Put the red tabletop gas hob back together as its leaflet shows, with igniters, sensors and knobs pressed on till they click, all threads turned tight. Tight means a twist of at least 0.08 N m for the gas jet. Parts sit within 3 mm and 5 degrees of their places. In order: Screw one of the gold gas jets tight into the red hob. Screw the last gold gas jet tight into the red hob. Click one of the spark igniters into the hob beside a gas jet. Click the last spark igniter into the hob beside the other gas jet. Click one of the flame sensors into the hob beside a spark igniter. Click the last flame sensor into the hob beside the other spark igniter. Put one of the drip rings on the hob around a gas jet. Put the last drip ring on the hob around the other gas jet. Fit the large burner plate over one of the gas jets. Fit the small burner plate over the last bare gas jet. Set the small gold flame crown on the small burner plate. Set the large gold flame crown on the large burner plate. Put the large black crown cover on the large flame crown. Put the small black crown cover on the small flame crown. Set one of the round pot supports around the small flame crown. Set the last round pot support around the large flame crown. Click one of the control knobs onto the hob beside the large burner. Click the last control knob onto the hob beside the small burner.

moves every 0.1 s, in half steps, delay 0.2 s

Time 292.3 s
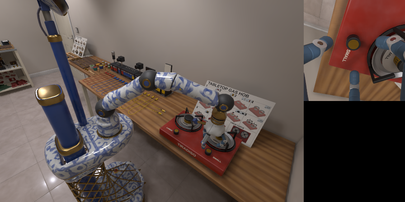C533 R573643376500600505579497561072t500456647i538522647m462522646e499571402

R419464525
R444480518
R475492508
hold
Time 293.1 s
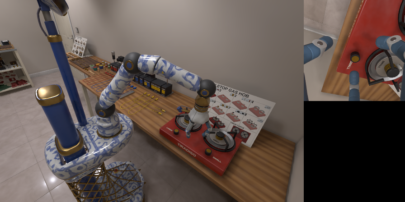C533 R555632382499600505579497561073t500456647i539522647m461522646e481554409

hold
hold
hold
hold
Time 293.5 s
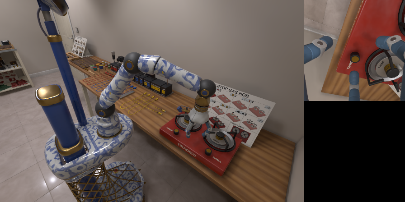C533 R555632382499600505579497561073t500456647i539522647m461522646e482554409

hold
hold
hold
hold
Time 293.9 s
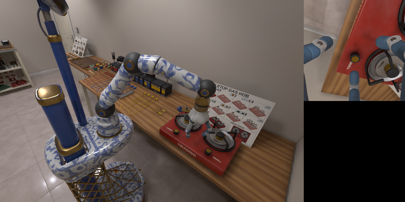C533 R555632382499600505579497561073t500456647i539522647m461522646e482554409

done
